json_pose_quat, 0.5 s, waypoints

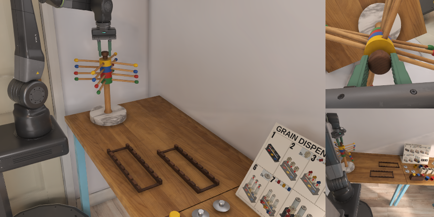R 445 107 346, 0 0 -100, -94 33 0, 34. Camera -113 -1327 800, 48 76 -44, 85 -52 2
{"arm": {"position": [0.445, 0.107, 0.346], "rotation": [0.001, 0.580, -0.815, 0.000], "gripper": 0.034}}

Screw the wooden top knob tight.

{"arm": {"position": [0.445, 0.108, 0.347], "rotation": [0.001, 0.345, -0.939, 0.000], "gripper": 0.046}}
